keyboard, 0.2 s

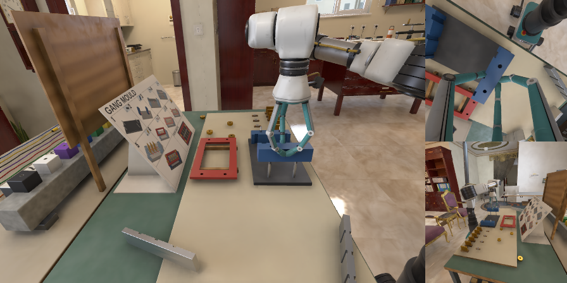R 174 301 480, 1 100 1, -9 1 -100, 19, tips 0 -29 199, 4 8 195, -4 8 195. Base. Camera 417, -3 47 88, 100 6 0

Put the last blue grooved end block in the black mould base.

> f4 z15
